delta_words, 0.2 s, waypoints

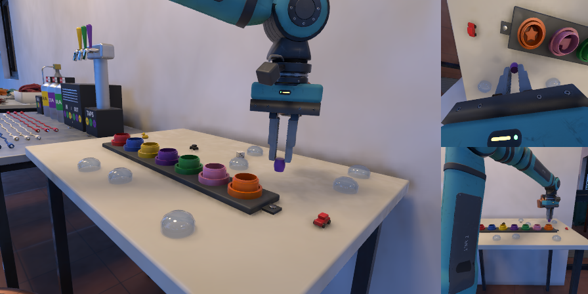R 110 118 455, 0 100 0, -94 0 34, 16. Camera 191, 1 23 97, 100 -4 0

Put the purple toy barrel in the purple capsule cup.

R left 54 up 11 away 31 tipaway 0 close 3
